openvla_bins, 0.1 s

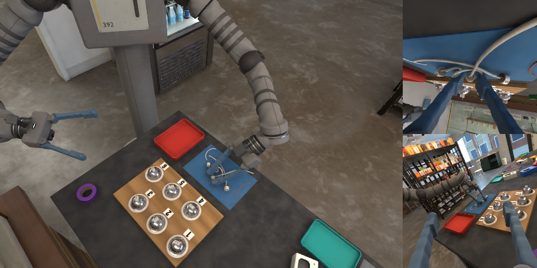R -335 1 721, 99 10 6, -6 91 -41, 124. L 41 144 829, -74 61 27, 39 73 -56, 24. Camera 756, 4 -62 -78

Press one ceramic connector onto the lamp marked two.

128 128 128 128 128 128 255 128 128 128 128 128 128 28
